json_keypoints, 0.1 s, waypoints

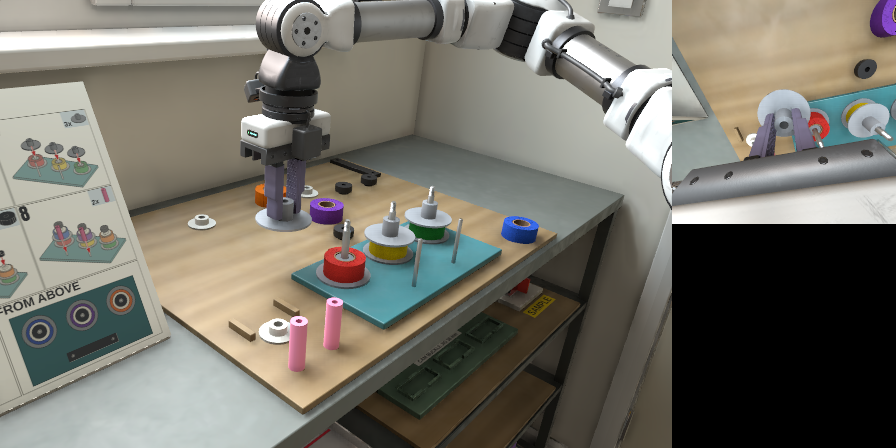R 682 196 112, 1 0 -100, 1 -100 0, 23. Base. Camera 185 676 404, 59 -70 -41, -74 -67 7
{"arm": {"points": [680.5, 196.5, 231.9, 681.2, 217.7, 111.8, 681.8, 174.7, 111.9]}, "base": [0.0, 0.0, 0.000]}

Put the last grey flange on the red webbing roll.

{"arm": {"points": [620.5, 154.7, 256.1, 620.5, 171.0, 136.0, 620.9, 137.6, 136.2]}, "base": [-0.2, -0.4, 0.000]}
